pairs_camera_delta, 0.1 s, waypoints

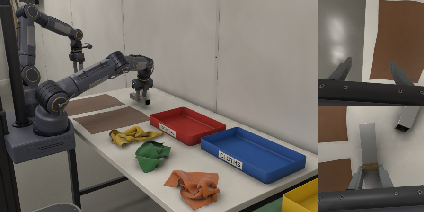R -105 -44 2138, -15 83 54, 82 -20 53, 30. L -481 -202 2258, 2 95 32, 55 26 -79, 83. Base. Camera 1504, -2 -94 -33

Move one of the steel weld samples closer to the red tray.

R: position x=-2 y=-5 z=-6 rotation rx=+0.2 ry=+0.4 rz=+0.3 grip=-30 | L: position x=+10 y=+1 z=+2 rotation rx=+0.2 ry=+0.0 rz=-0.1 grip=-13 | base forward=-1 left=+0 turn_left=+0.0
